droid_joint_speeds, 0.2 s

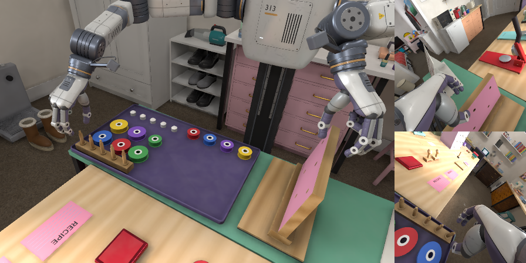R joints 83 57 -90 74 72 -49 27, 687 -415 91, 0 0 -100, 100 -5 0, 45, tips 15 17 124, 24 77 125, 6 77 125, -10 40 67, -21 39 60. L joints 116 38 -112 103 72 -92 127, 596 221 223, 16 -11 -98, -49 -87 1, 46, tips 15 -16 124, 24 -77 125, 7 -77 125, -10 -40 66, -21 -39 59. Torso joints 645. Base. Camera 1085 122 535, -73 -31 -60, -43 90 6

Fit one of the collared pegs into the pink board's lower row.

[0.00, 0.00, 0.00, 0.00, 0.00, 0.00, 0.00, 0.53, 0.000, 0.000, 0.000, 0.000, 0.000, 0.000, 0.000, 0.000, 0.000, 0.000, 0.000, 0.000, 0.000, 0.000, 0.000, 0.03, 0.29, -0.03, 0.32, -0.38, 0.36, -0.47, 0.51, 0.000, 0.000, 0.000, 0.000, 0.000, 0.000, 0.000, 0.000, 0.000, 0.000, 0.000, 0.000, 0.000, 0.000, 0.000, 0.000, 0.000, 0.000, 0.00]
